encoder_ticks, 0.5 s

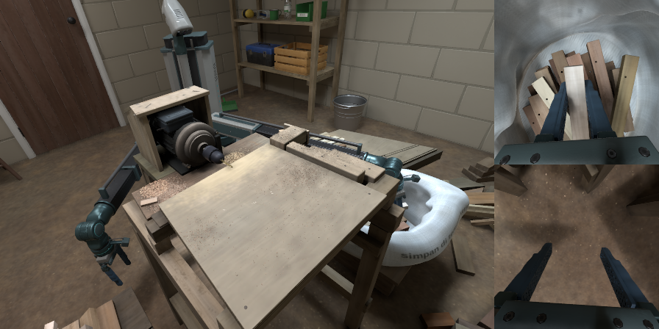R joints -1 180 185 7 -90 -94, 813 -122 295, -1 12 -99, 100 9 0, 76. L joints 59 232 236 -11 -74 -139, 500 988 305, -1 32 -95, 99 14 3, 23. Torso joints 43. Camera 1367 460 1164, -82 -10 -57, -7 99 -8
2033,180,185,2129,1021,979,76,2715,232,236,1926,1203,467,23,43

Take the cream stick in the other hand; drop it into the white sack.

2033,180,185,2130,1021,978,76,2715,232,236,1927,1202,467,56,43
